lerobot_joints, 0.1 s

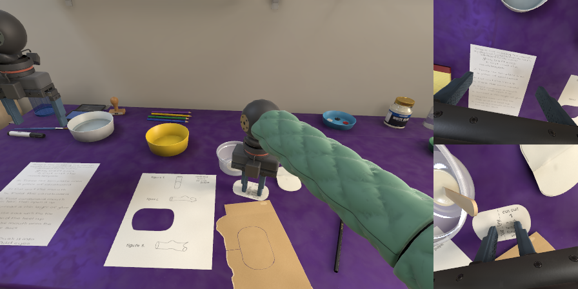R joints 90 72 -93 99 89 -86 -138, 743 -557 13, 0 0 -100, -27 -96 0, 30. L joints 94 26 -83 95 94 -99 69, 790 -2 169, 0 0 -100, 0 -100 0, 110. Torso joints 450. Camera 267 -491 479, 82 5 -57, 7 -100 1
{"right_j1.pos": 90.1, "right_j2.pos": 72.0, "right_j3.pos": -93.3, "right_j4.pos": 98.7, "right_j5.pos": 89.3, "right_j6.pos": -86.5, "right_j7.pos": -137.5, "right_grip.pos": 27, "left_j1.pos": 94.5, "left_j2.pos": 26.1, "left_j3.pos": -82.6, "left_j4.pos": 94.6, "left_j5.pos": 94.5, "left_j6.pos": -98.8, "left_j7.pos": 69.1, "left_grip.pos": 100, "t1.pos": 449.5}

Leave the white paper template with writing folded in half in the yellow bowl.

{"right_j1.pos": 91.2, "right_j2.pos": 71.9, "right_j3.pos": -95.0, "right_j4.pos": 98.4, "right_j5.pos": 89.6, "right_j6.pos": -85.8, "right_j7.pos": -141.7, "right_grip.pos": 27, "left_j1.pos": 94.4, "left_j2.pos": 26.1, "left_j3.pos": -82.6, "left_j4.pos": 94.6, "left_j5.pos": 94.4, "left_j6.pos": -98.8, "left_j7.pos": 69.1, "left_grip.pos": 100, "t1.pos": 450.3}
